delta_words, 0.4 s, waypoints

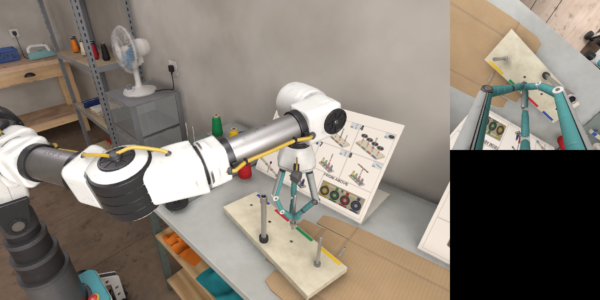R 138 509 541, 0 100 -1, -73 1 68, 2, tips 0 -8 199, 4 2 199, -8 5 199. Base. Camera 630, -3 50 87, 100 6 0

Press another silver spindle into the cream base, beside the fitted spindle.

R down 32 tipaway 0 close 1t500511496i487494494m515489493 B500500500
